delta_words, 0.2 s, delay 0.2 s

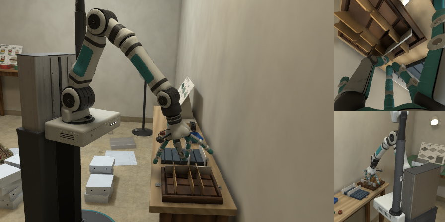R 103 456 967, 32 95 -2, 14 -3 99, 12, tips 0 -14 146, 112 -36 129, 8 12 147, -8 11 147, -112 -36 129. Base. Camera 551, 2 27 96, 100 -7 0

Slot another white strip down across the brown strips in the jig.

R right 13 up 10 away 64 tipaway 20 cw 30 tipleft 7 open 1t500500500i500500500m501500499r500501500l500500500
